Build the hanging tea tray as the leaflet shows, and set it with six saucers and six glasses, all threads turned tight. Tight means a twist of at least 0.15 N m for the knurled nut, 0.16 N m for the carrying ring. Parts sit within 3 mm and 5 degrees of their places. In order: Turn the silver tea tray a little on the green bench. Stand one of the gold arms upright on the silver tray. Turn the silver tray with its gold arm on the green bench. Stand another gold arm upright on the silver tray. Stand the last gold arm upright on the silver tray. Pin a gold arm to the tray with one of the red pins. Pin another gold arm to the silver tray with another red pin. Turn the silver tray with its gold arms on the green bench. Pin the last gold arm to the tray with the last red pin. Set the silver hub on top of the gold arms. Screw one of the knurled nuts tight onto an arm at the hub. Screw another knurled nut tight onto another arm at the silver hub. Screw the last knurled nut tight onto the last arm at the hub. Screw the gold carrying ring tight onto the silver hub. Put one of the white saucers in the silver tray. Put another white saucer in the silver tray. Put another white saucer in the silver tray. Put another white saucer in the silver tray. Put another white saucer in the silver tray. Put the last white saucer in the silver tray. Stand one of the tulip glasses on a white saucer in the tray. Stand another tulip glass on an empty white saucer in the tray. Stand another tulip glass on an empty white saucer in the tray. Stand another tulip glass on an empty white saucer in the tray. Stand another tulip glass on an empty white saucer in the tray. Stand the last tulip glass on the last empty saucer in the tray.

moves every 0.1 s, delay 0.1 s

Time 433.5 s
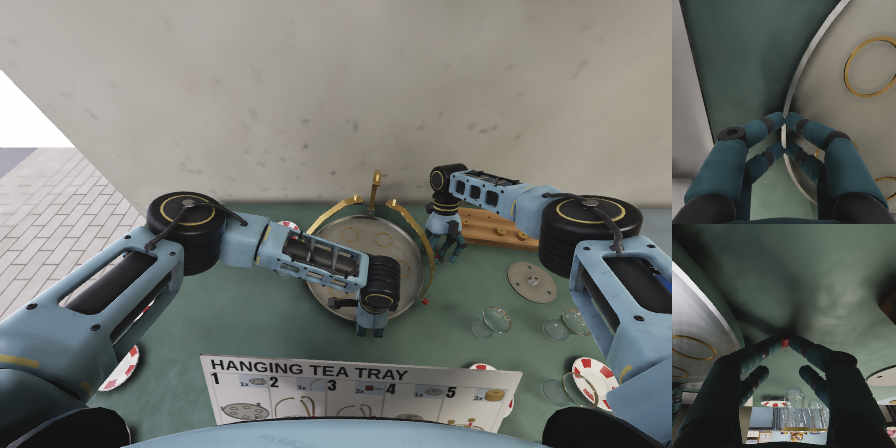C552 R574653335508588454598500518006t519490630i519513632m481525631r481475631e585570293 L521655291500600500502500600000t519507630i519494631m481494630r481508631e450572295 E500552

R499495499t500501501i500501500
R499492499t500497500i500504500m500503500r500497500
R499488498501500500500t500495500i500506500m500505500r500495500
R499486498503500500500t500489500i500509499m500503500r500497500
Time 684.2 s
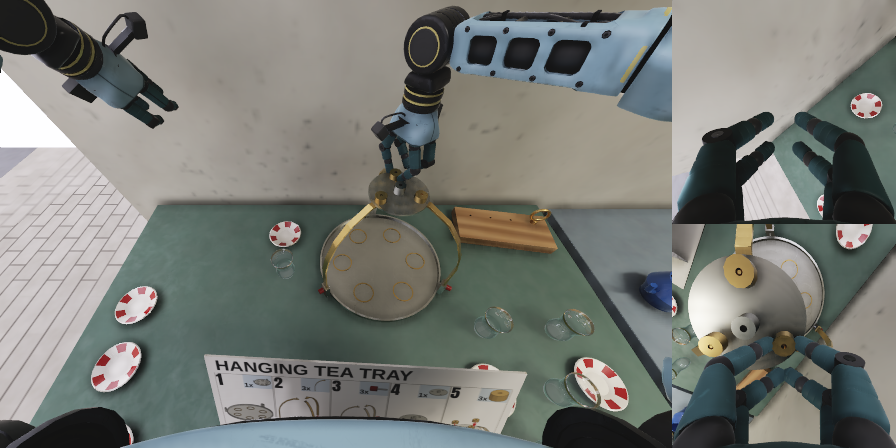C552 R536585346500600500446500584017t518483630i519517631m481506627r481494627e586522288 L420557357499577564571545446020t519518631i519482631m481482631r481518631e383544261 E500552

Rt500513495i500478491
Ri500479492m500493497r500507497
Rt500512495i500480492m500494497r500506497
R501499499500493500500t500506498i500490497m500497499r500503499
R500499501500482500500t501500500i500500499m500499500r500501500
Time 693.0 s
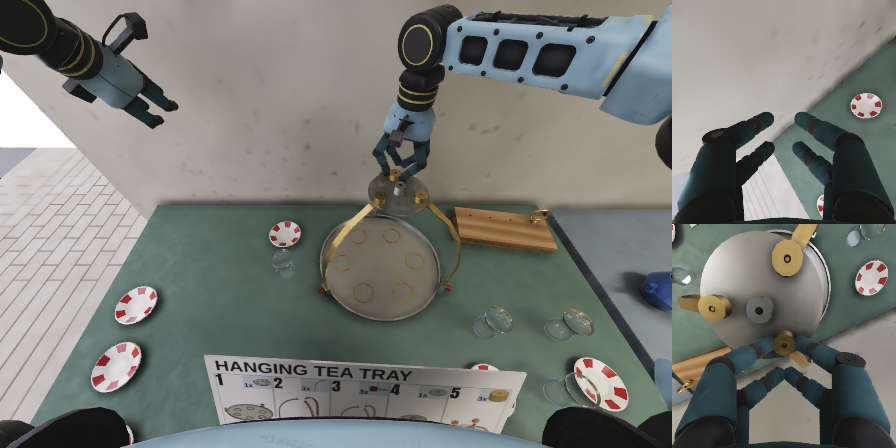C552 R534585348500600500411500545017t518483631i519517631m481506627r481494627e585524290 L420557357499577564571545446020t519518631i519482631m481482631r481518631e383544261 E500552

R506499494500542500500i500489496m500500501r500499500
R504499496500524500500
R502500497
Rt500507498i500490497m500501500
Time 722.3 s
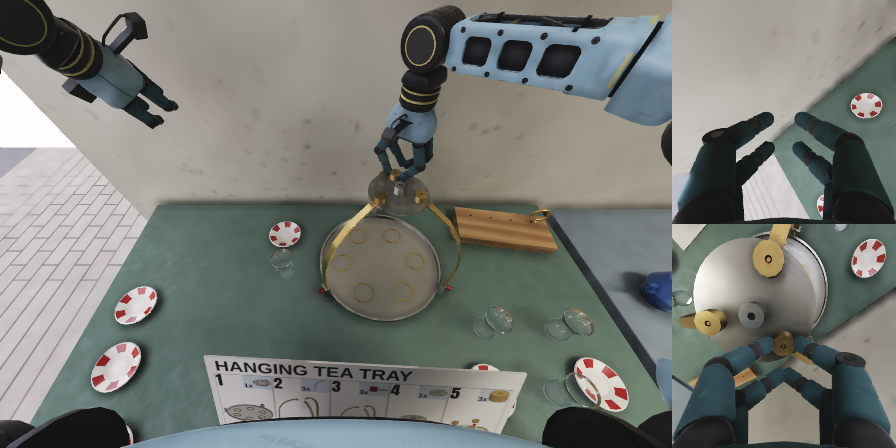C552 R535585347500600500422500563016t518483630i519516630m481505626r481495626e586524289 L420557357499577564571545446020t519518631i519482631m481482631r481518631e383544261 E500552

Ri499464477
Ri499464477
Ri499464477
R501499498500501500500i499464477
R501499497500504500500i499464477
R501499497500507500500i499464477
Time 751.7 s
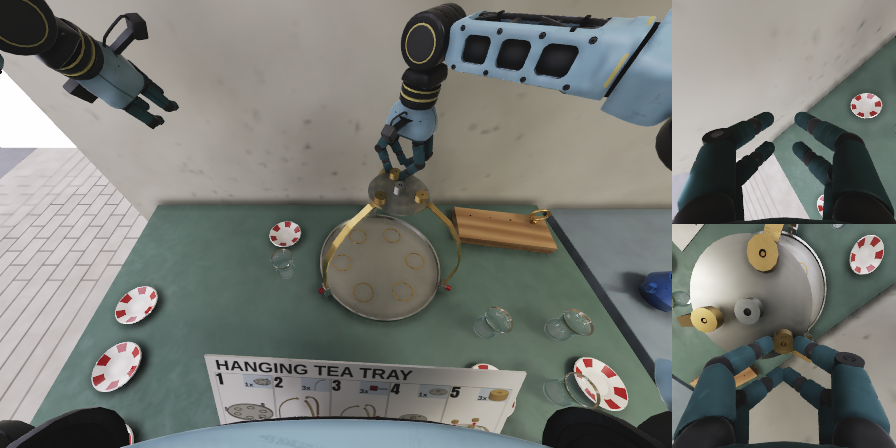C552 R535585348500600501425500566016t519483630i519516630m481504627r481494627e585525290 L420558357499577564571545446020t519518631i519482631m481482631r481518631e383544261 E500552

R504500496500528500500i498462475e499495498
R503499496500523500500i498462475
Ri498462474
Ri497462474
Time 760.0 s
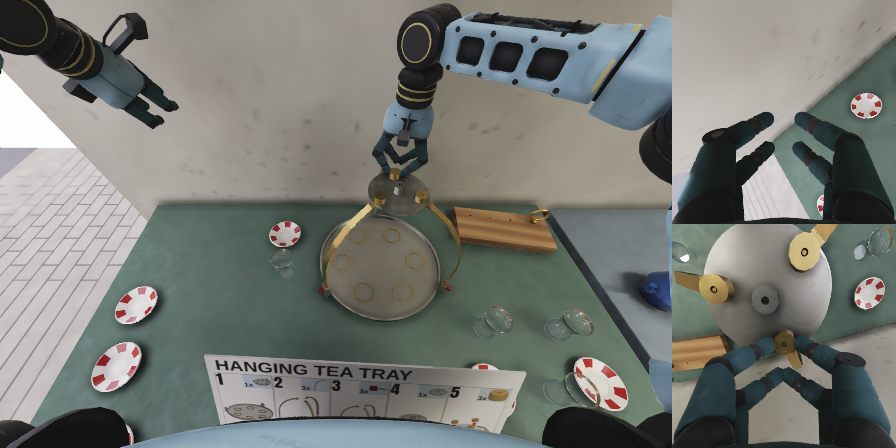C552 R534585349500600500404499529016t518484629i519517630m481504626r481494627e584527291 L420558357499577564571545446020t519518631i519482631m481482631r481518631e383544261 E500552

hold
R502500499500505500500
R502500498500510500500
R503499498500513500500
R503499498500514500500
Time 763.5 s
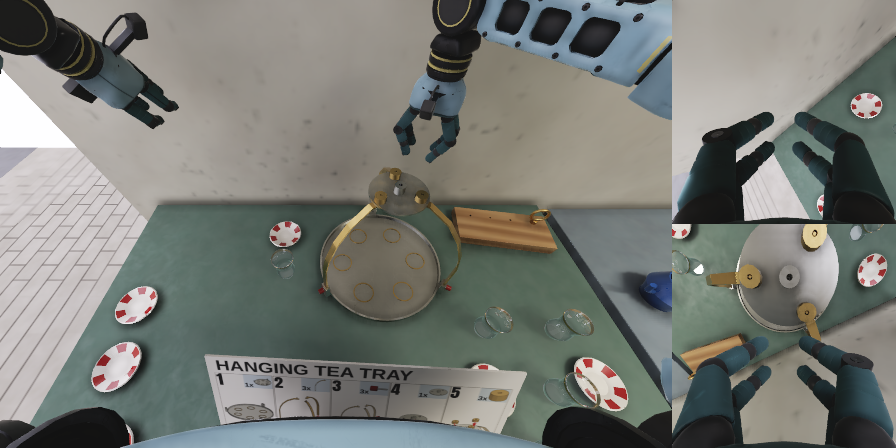C552 R546575352499600500411499545030t519476631i519523631m481523631r481477631e589525288 L420558357499577564571545446020t519518631i519482631m481482631r481518631e383544261 E500552

R556495508
R543497506
R528498504
R515499502
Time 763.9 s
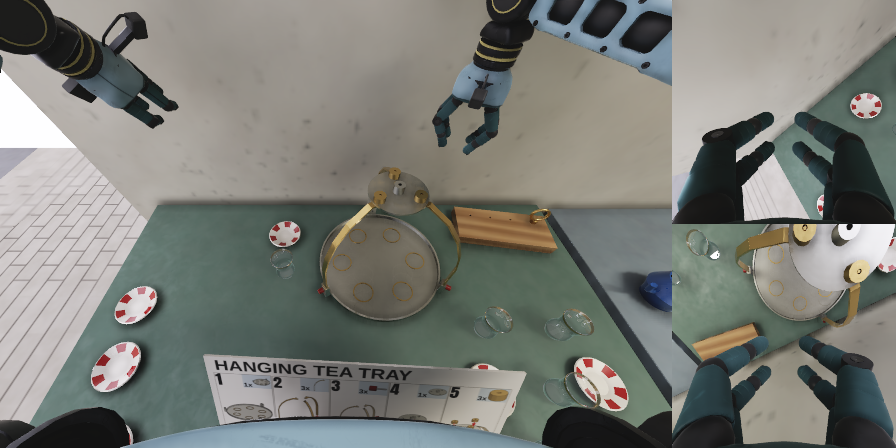C552 R563573355499600500411499545030t519476631i519523631m481523631r481477631e595525285 L420557357499577564571545446020t519518631i519482631m481482631r481518631e383544261 E500552

Rr500499500
hold
hold
hold
B499497504
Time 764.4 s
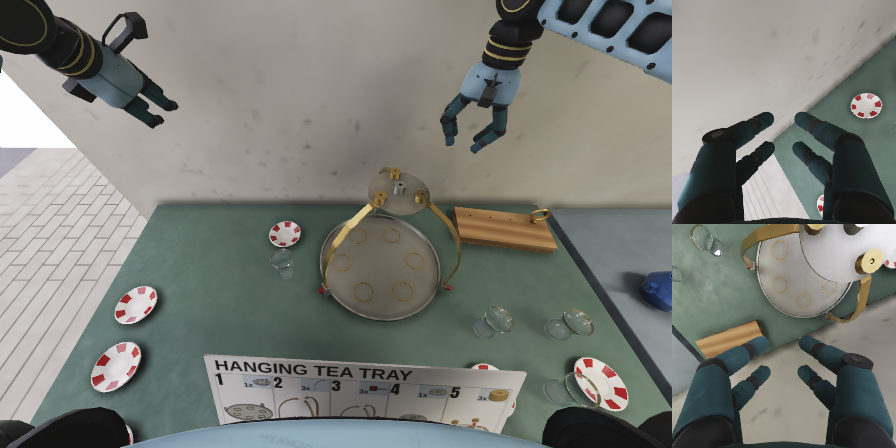C552 R566573355500600500411500545030t519476631i519523631m481523631r481477631e596526285 L420557357499577564571545446020t519518631i519482631m481482631r481518631e383544261 E500552

B495487516
B490473532
B485459548
B482450559
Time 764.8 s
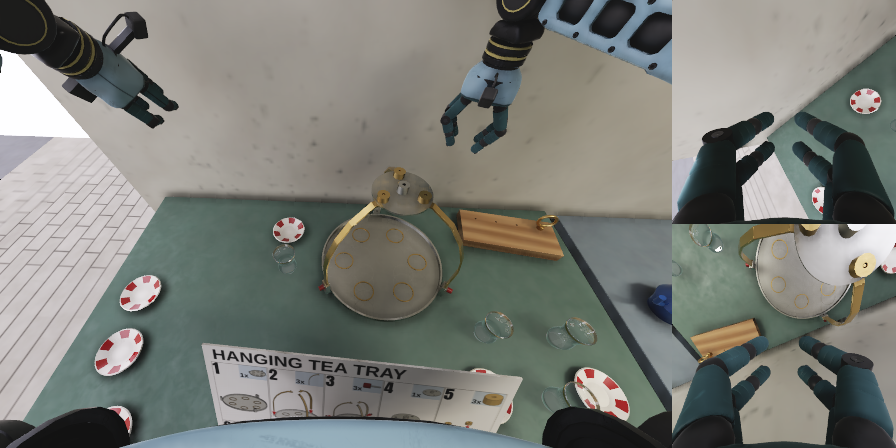C552 R567573355500600500411500545030t519476631i519523631m481523631r481476631e597526283 L421558357500577564571545446020t519518631i519482631m481482631r481518631e384543263 E500552

B480445565
B481444565
B482448561
B485457551
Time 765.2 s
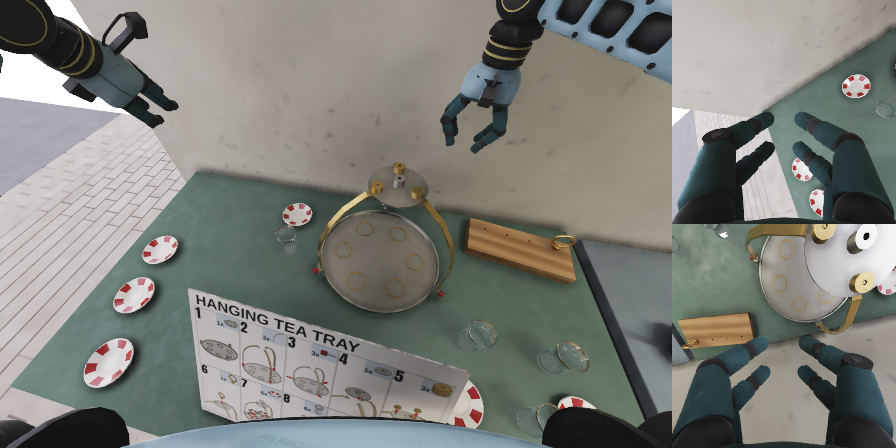C552 R566573356500600501411499545030t519476631i519523631m481523631r481476631e596526286 L420557357499577564571546446020t519518631i519482631m481482631r481518631e383544262 E500552

R499500500 B489470537
B494484520
hold
hold
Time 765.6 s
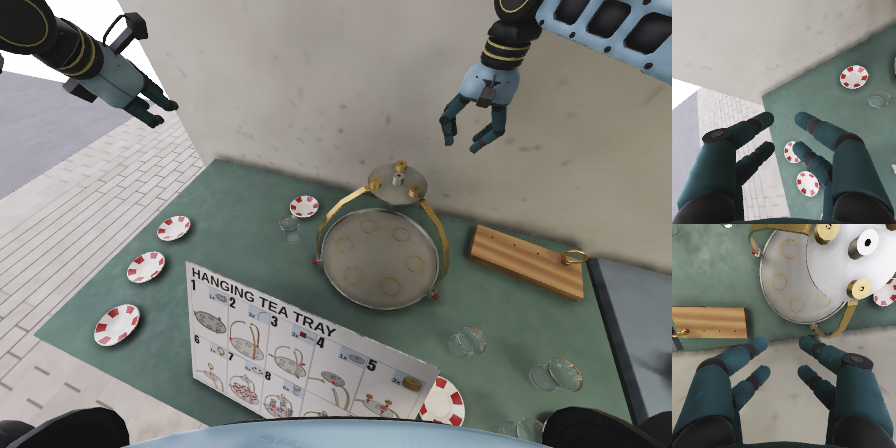C552 R565573356499600500411499545030t519476631i519523631m481523631r481476631e594526286 L420557357499577564571546446020t519518631i519482631m481482631r481518631e382544262 E500552

hold
hold
hold
hold
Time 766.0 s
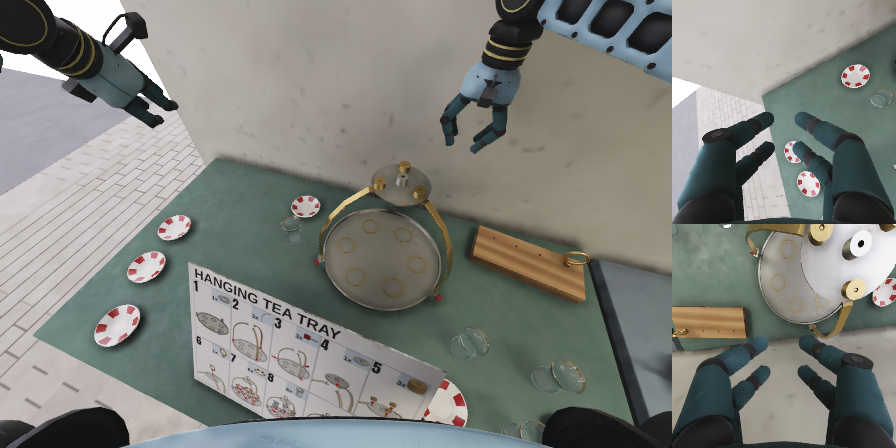C552 R566573355500600500411500545030t519476631i519523631m481523631r481476631e596526284 L420557357499577564571545446020t519518631i519482631m481482631r481518631e383544261 E500552

hold
hold
R506502497500502500500t500501500i500499500m500499500r500501500
R514505494500504500500t500506499i500490498m500490498r500510498
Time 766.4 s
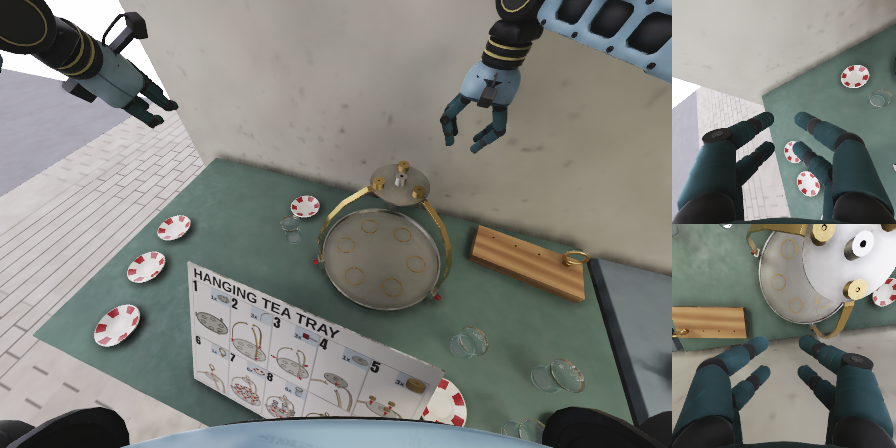C552 R566573355500600500411500545030t519476631i519523631m481523631r481476631e596526285 L420557357499577564571545446020t519518631i519482631m481482631r481518631e383544261 E500552

R527511490500508500500t500503500i500497500m500497500r500503500
R540516487500512500500t500508498i500487496m500487496r500513496
R552522484500518500500t500499501i500501501m500501501r500499501
R561526481500522500500t500507498i500489496m500488496r500512496e533512476
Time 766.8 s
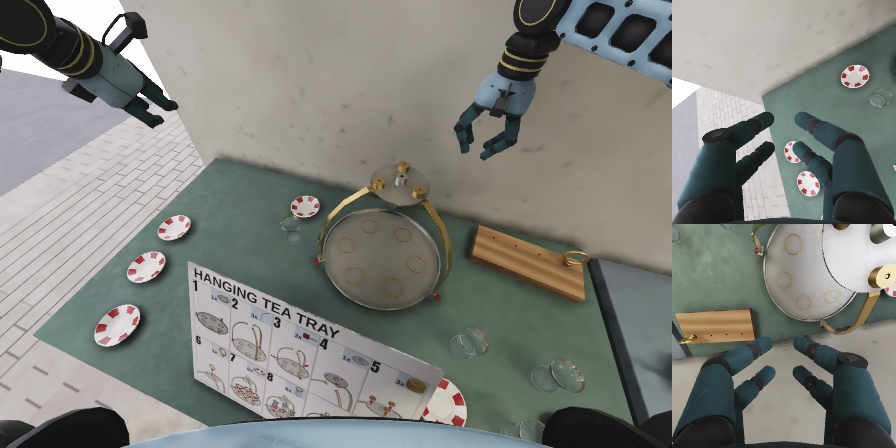C552 R575577353500600501415500553016t519482630i519515629m481515629r481484629e601527282 L420557357499577564571545446020t519518631i519482631m481482631r481518631e383544261 E500552

R567528480500527500500t500497501i500506502m500506502r500495502e533514473
R569528478500529500500t500498501e530513473
R569528478500531500500
R569528478499533500500
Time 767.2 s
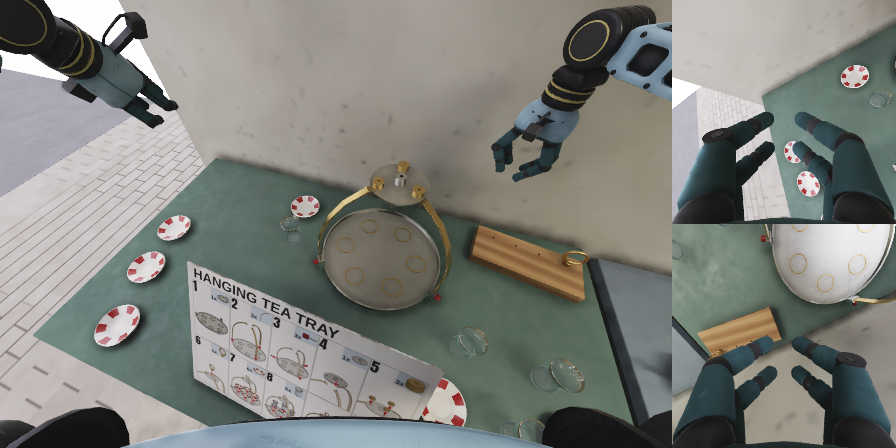C552 R593585348500600501431499573018t519482630i519516630m481516630r481484630e612532273 L420557357499577564571545446020t519518631i519482631m481482631r481518631e383544261 E500552

R568529478499534500500
R568530479499535500500
R567531479500536499500r500499500
R566532479500536499500
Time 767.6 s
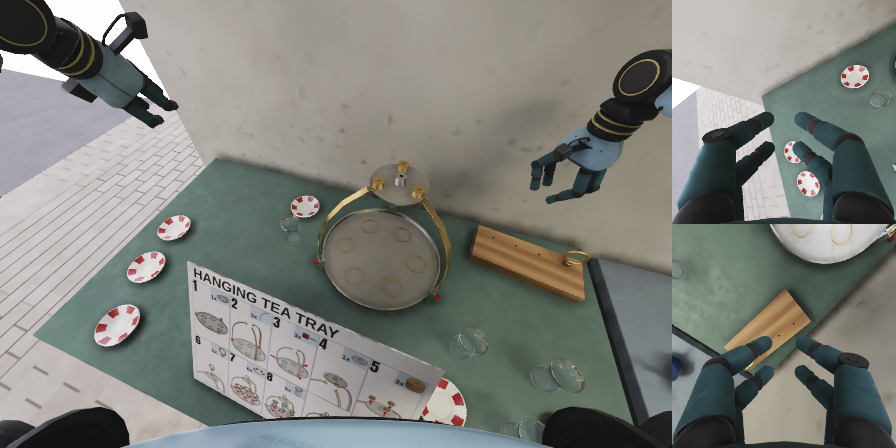C552 R618595341499600500468499595023t519480631i519520631m481520631r481481631e620538264 L420557357499577564571545446020t519518631i519482631m481482631r481518631e383544261 E500552

R566534479500537499500
R565536479500537499500
R562539480500536499500
R558540481500534499500
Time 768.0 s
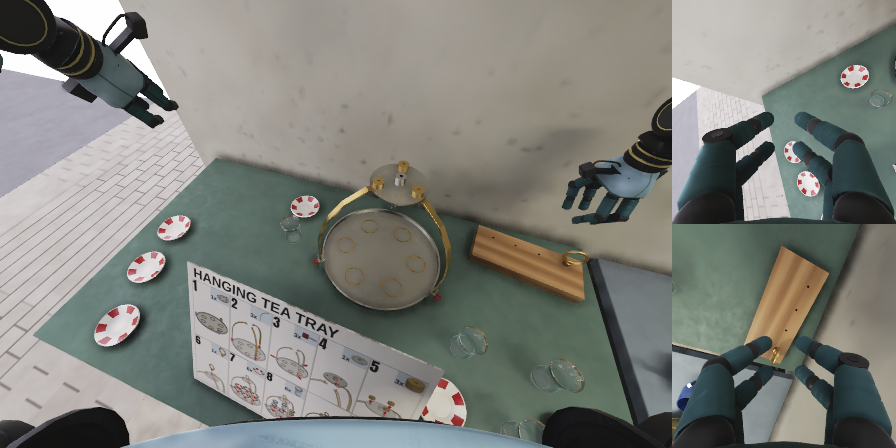C552 R639607335499600500509500600023t519480631i519520631m481520631r481480631e623544260 L420557357499577564571545446020t519518631i519482631m481482631r481518631e383544261 E500552

R549541485500529499500
R539540488500524499500
R526537492500516499500
R515531495501510498500
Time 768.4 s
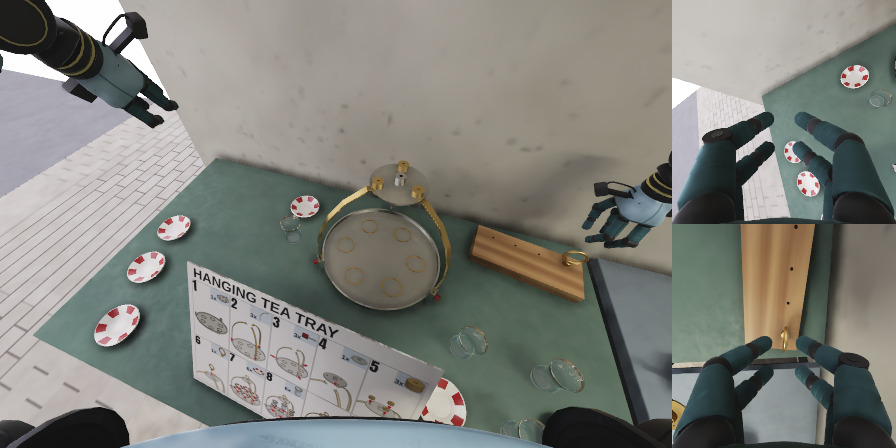C552 R655620330499600499540501592023t519480631i519520631m481520631r481480631e623549262 L420557357499577564571546446020t519518631i519482631m481482631r481518631e383544261 E500552

R506523497
R502516499501502499500
hold
hold
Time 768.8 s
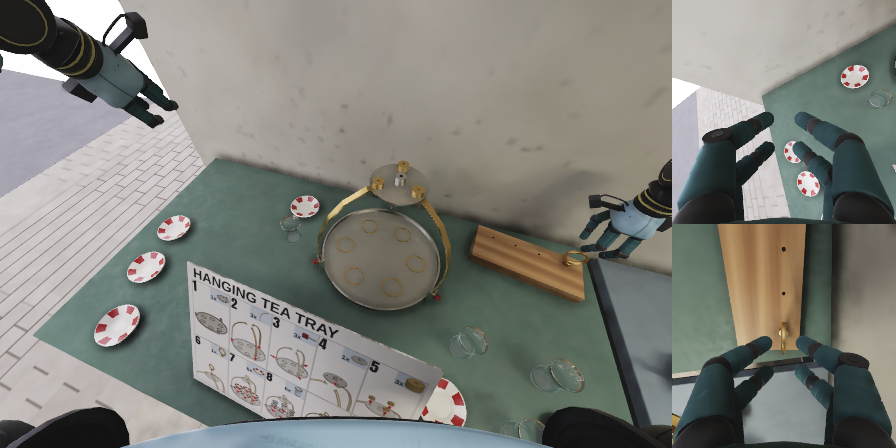C552 R658628329500600500546500589023t519480631i519520631m481520631r481480631e622553264 L420557357499577564571545446020t519518631i519482631m481482631r481518631e383544261 E500552

hold
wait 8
R497499499
hold
hold
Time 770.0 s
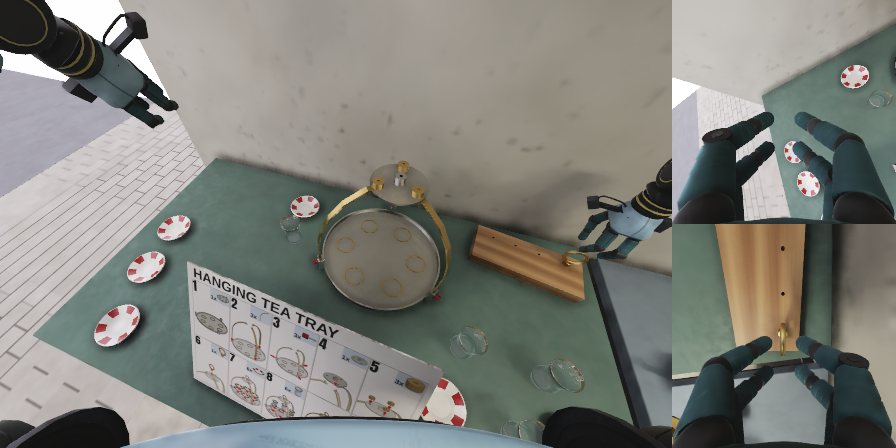C552 R658629329500600500546500589023t519480631i519520631m481520631r481480631e621553265 L420557357499577564571545446020t519518631i519482631m481482631r481518631e383544261 E500552

hold
hold
R499501498
R500504498
R500509498
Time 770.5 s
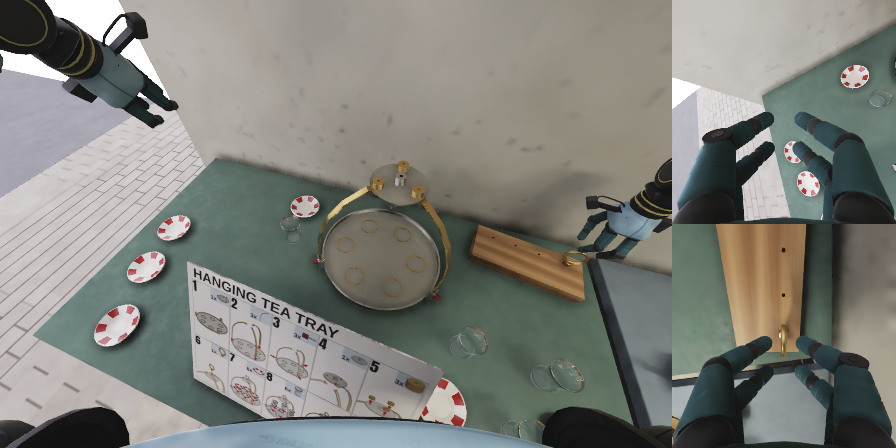C552 R658629329500600500546500589023t519480631i519520631m481520631r481480631e622553265 L420557357499577564571545446020t519518631i519482631m481482631r481518631e383544261 E500552

R500512498
R499516498
R499517498500501500500
R500516498
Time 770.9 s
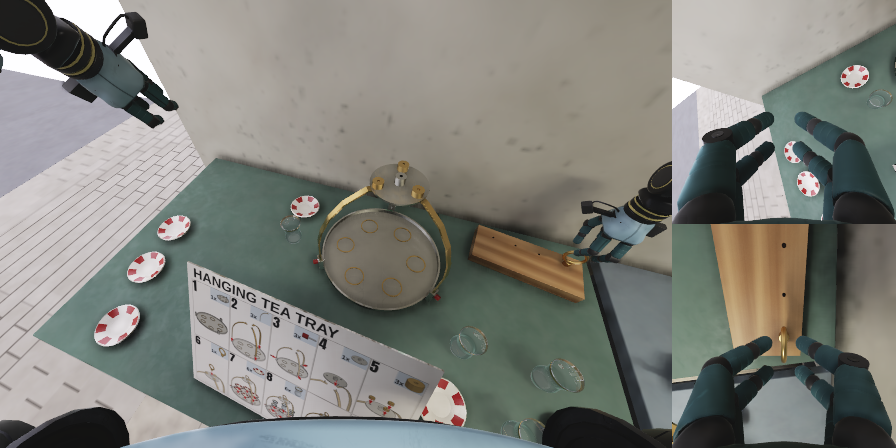C552 R658634329500600500546500589023t519480631i519520631m481520631r481480631e621555265 L420557357499577564571545446020t519518631i519482631m481482631r481518631e383544261 E500552

R499513498
R499509499500500500500
R499507499
hold
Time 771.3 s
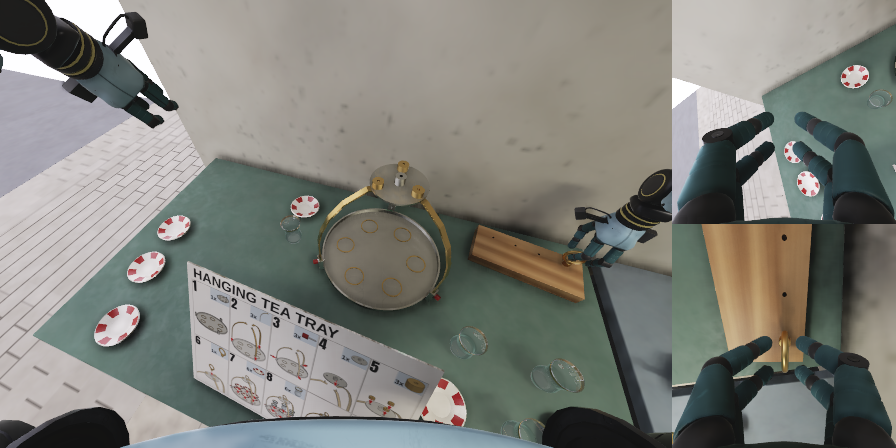C552 R658638329500600500546500589023t519480631i519520631m481520631r481480631e620557267 L420557357499577564571545446020t519518631i519482631m481482631r481518631e383544261 E500552

hold
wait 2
Rt500505500i500496500m500495500r500504500
hold
Rt500505500r500504500
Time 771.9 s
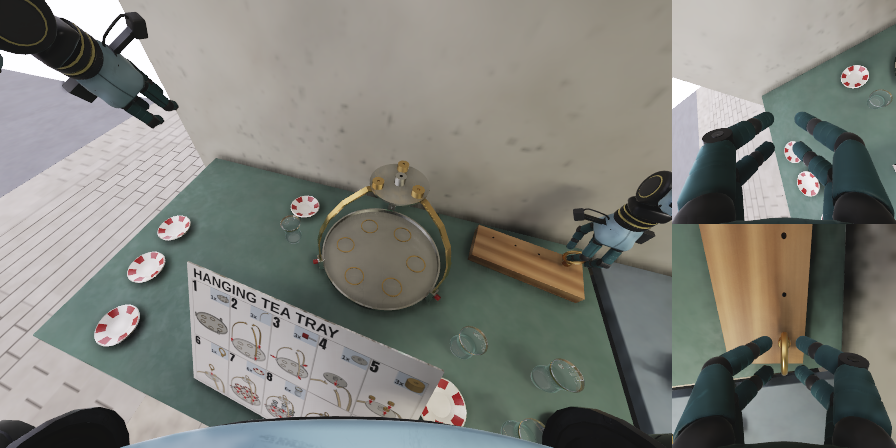C552 R658639329500600500546500589022t519481631i519520631m481520631r481480631e619558268 L420557357499577564571545446020t519518631i519482631m481482631r481518631e383544261 E500552

Rt500505500i500496500m500495500r500504500
Rt500505500i500496500m500495500r500504500
Rt500505500i500496500r500504500
Rt500505500i500496500m500495500r500504500
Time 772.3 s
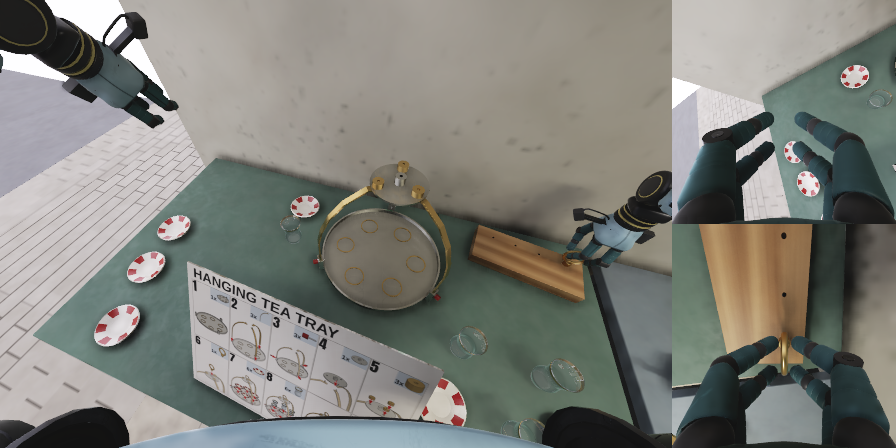C552 R658639329500600500546500589011t519488631i519515631m481514631r481485631e619558268 L420557357499577564571545446020t519518631i519482631m481482631r481518631e383544261 E500552

Rt500505500i500496500m500495500r500504500
Rt500501500i500499500r500504500
Rt500502499m500499499r500501499
Rt500506497i500491496m500491496r500509496
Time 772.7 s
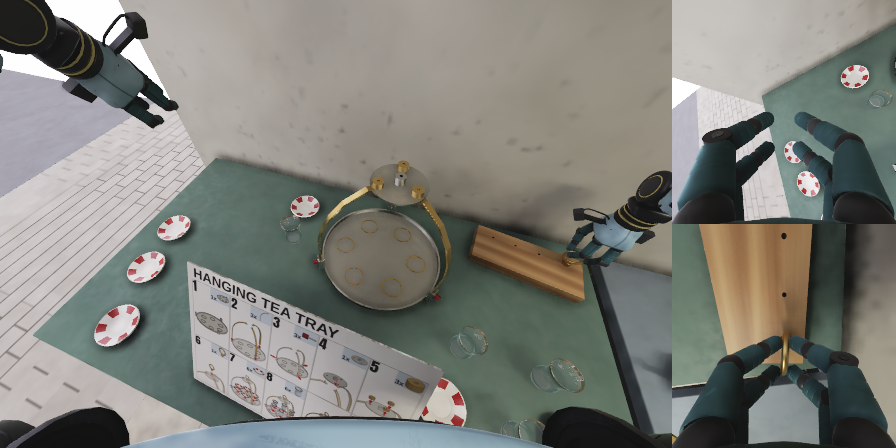C552 R658639329500600500546500589005t519491632i519513631m481510631r481488631e619558268 L420557357499577564571545446020t519518631i519482631m481482631r481518631e383544261 E500552

Rt500512494i500483492m500484491r500516492
Rt500514493i500479489m500480489r500520490
hold
Ri500480490m500481490
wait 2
R499495499
R499491499
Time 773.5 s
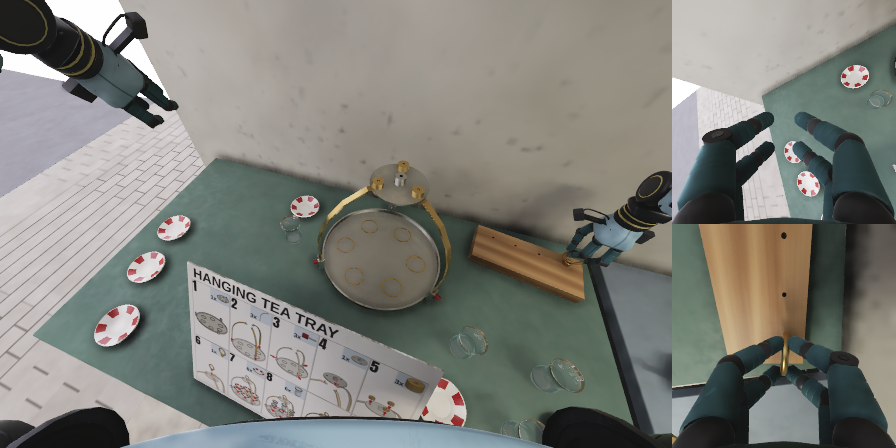C552 R658639329500600500546500589002t519493630i519511630m481508630r481490630e619558268 L420557357499577564571545446020t519518631i519482631m481482631r481518631e383544261 E500552

R498485498
R498479498
R498472499
R498467499
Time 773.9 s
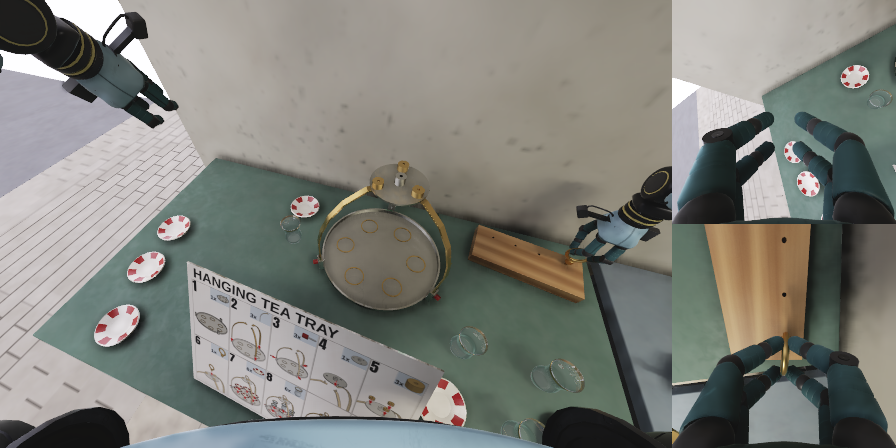C552 R658636329500600500546500589002t519493630i519511630m481508630r481490630e621556266 L420557357499577564571545446020t519518631i519482631m481482631r481518631e383544261 E500552

R499467499
R499470499
R499477498
R499483499500501500500
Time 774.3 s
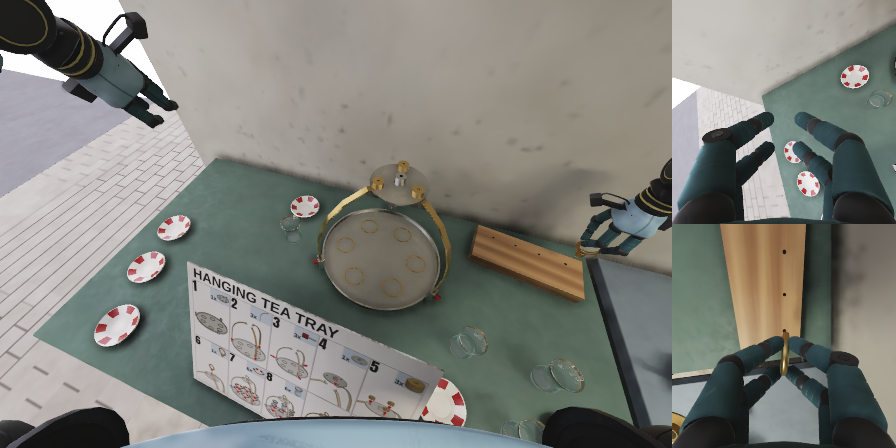C552 R658625329500600500546500589002t519493630i519511630m481508630r481490630e622552263 L420557357499577564571545446020t519518631i519482631m481482631r481518631e383544261 E500552

R499490499
R499494499
hold
hold
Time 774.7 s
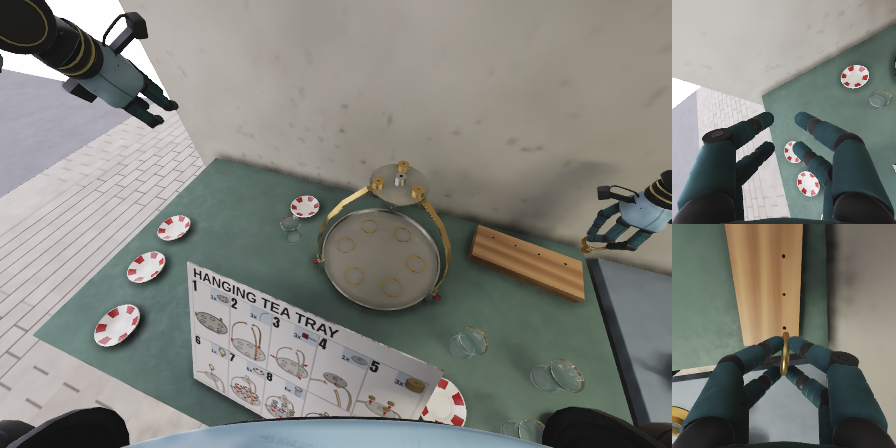C552 R657621329500600500547500588002t519493630i519511630m481508630r481490630e623551262 L420557357499577564571545446020t519518631i519482631m481482631r481518631e383544261 E500552

hold
R494495501501497500500
R487490504501493501500
R476481509502487502500
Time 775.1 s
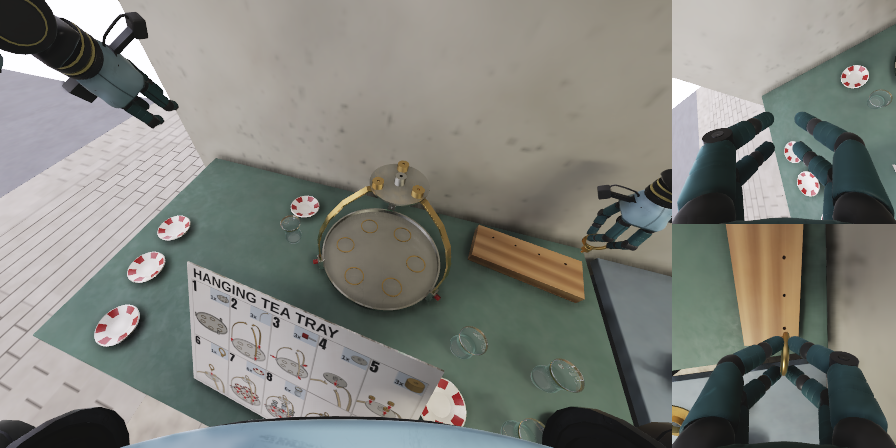C552 R657621329500600500546500589002t519493630i519511630m481508630r481490630e623551262 L420557357499577564571546446020t519518631i519482631m481482631r481518631e383544261 E500552

R465473514503481503500
R452466519504475504500e500487499
R443461522505470505500
R437458523505467505500
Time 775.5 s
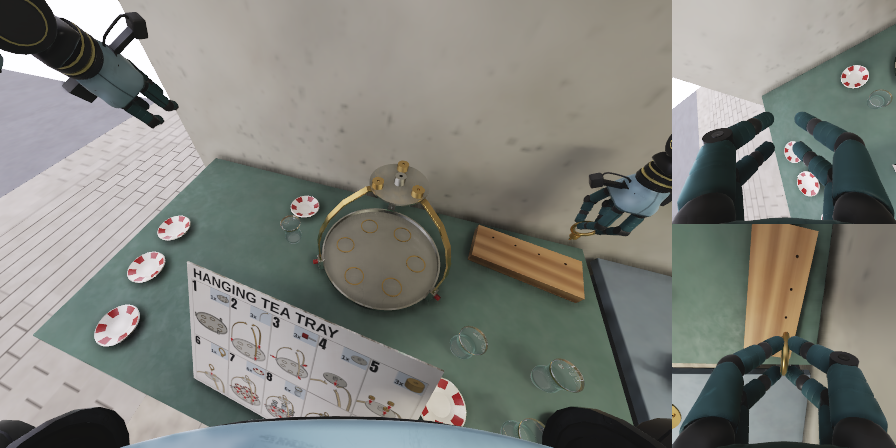C552 R645613334496600503526498597002t519493630i519511630m481508630r481490630e624548260 L420557357499577564571546446020t519518631i519482631m481482631r481518631e383544261 E500552

R434457522505465505500
R433458520505464504500
R432459517505463503500
R430459515505463502500e490485514
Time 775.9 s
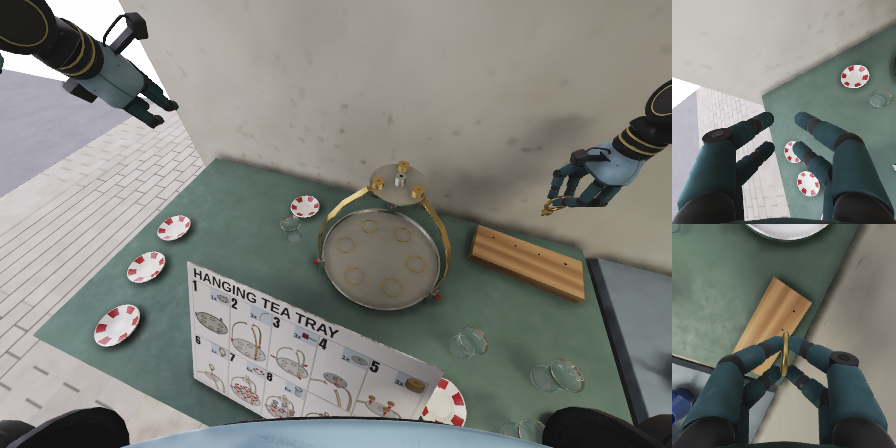C552 R624599342490599506487493599002t519493630i519511630m481508630r481490630e623544261 L420557357499577564571545446020t519518631i519482631m481482631r481518631e383544261 E500552

R429459512505462502500e488483517
R428459510505461501500e485481520
R428460508504460500500
R427461505504460500500
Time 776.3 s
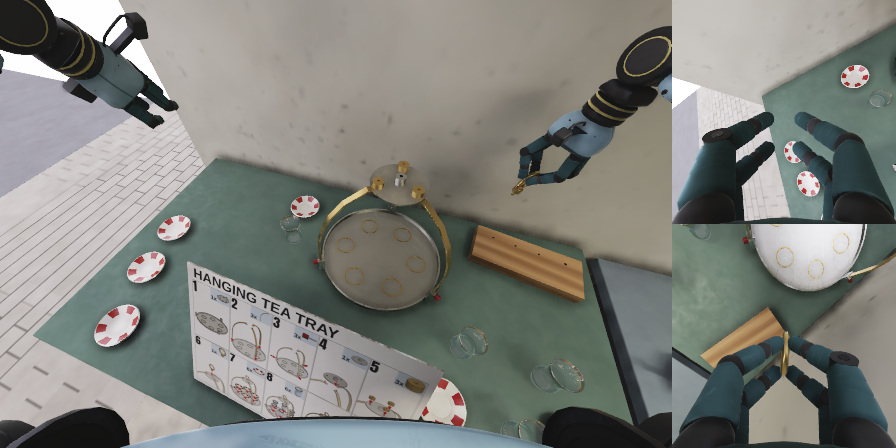C552 R602586346486599507448487584002t519493630i519511630m481508630r481490630e620539265 L420557357499577564571545446020t519518631i519482631m481482631r481518631e383544261 E500552

R426462503504460499500
R426463500504459498500e475481524
R426464497504458497500e472479524
R426465494503457496500e468478524
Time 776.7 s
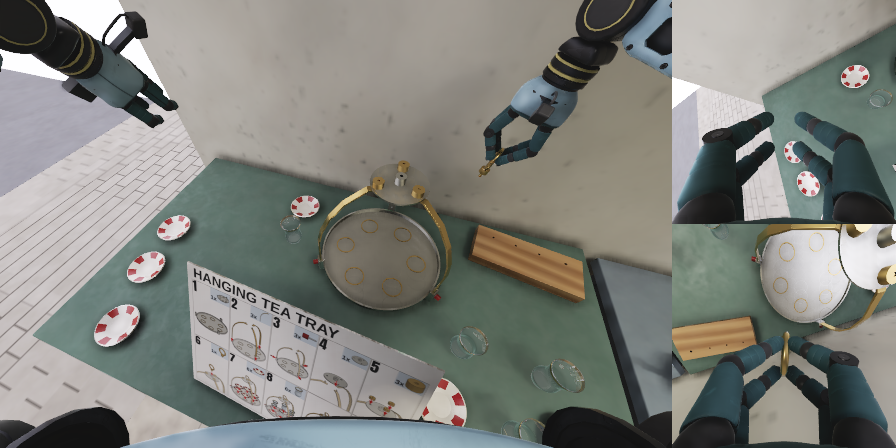C552 R581575347486599505419485557002t519493630i519511630m481508630r481490630e613534272 L420557357499577564571545446020t519518631i519482631m481482631r481518631e383544261 E500552

R426466492503457495500e464479525
R426467489502456494500e459479526
R427470487502456493500e455480525
R433478486501459492500e456484522
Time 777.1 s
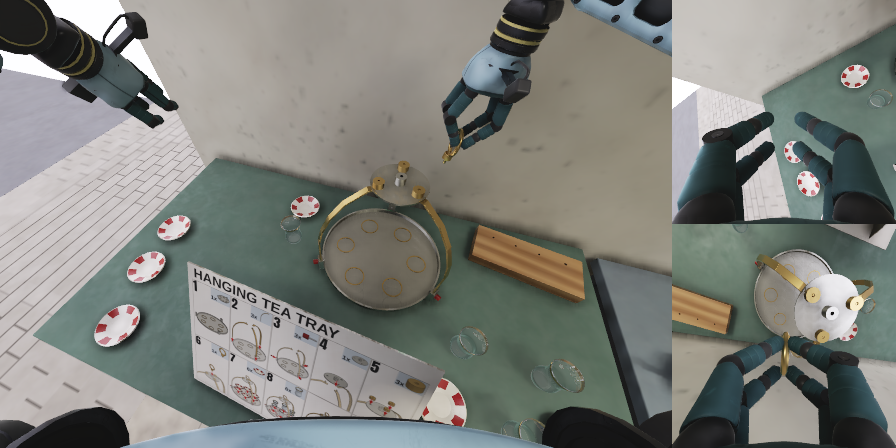C552 R554563344491600501401491505002t519493630i519511630m481508630r481490630e603527280 L420557357499577564571545446020t519518631i519482631m481482631r481518631e383544261 E500552

R442487487501464493500t499512494e460488518
R457497489501473494500
R471506491500481496500
R485510494
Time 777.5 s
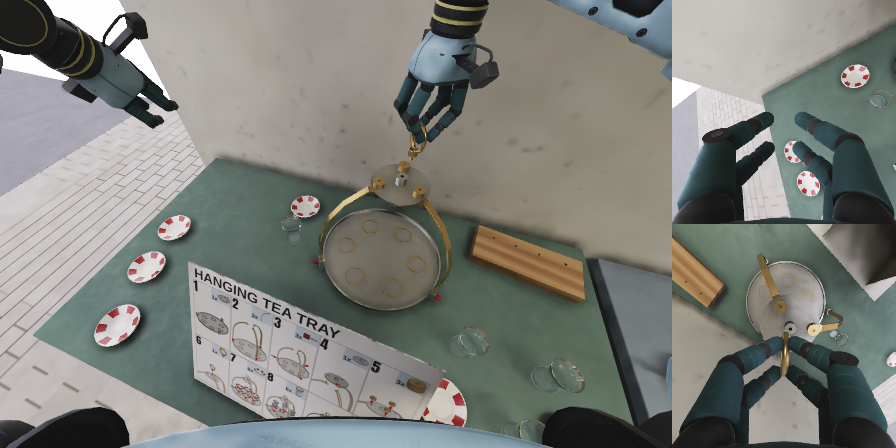C552 R536559341499600500406499467002t518493630i519511630m481508630r481490630e590522286 L420557357499577564571545446020t519518631i519482631m481482631r481518631e383544261 E500552

R494510497
R499507498
hold
hold
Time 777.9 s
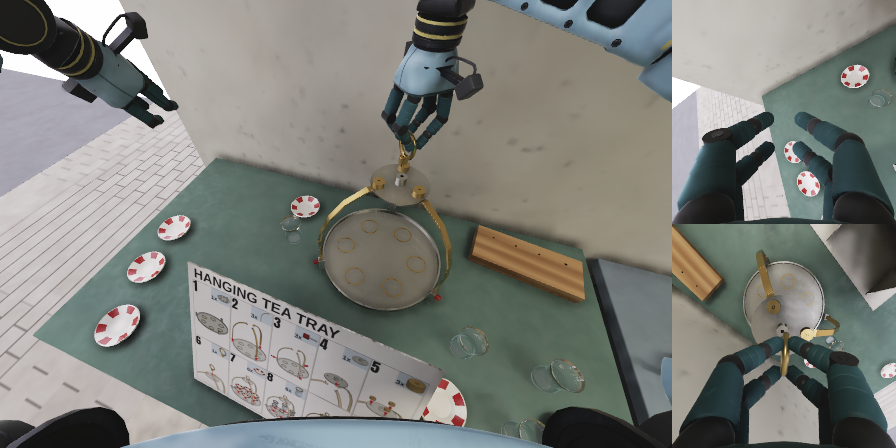C552 R533563340500600500408500461002t518493630i519511630m481508630r481490630e588523287 L420557357499577564571545446020t519518631i519482631m481482631r481518631e383544261 E500552

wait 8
R502500499
R503500499
hold
hold
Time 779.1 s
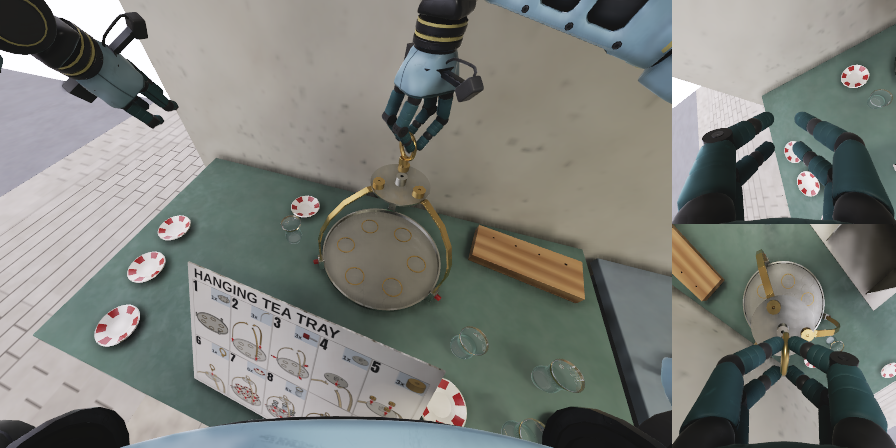C552 R534563340500600500408500462002t518493630i519511630m481508630r481490630e588523287 L420557357499577564571545446020t519518631i519482631m481482631r481518631e383544261 E500552

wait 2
R501501498
R501503498501500499500
R502507497502500499500
R503509497502500499500
